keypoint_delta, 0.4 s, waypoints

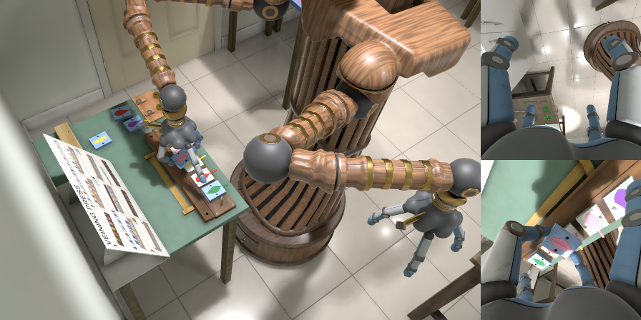R -135 1277 871, 5 100 -6, 80 0 60, 66, tips 0 -42 179, 137 0 165, 0 44 179, -135 0 167. L 514 1038 483, 0 100 0, -95 0 32, 195, tips 0 110 179, 110 0 179, 0 -110 179, -110 0 179. Camera 1383, 5 83 56, 100 -6 0

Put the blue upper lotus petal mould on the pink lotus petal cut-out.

R491529578501499522492499480t500502499i500500499m500497500r494500495 L500500501
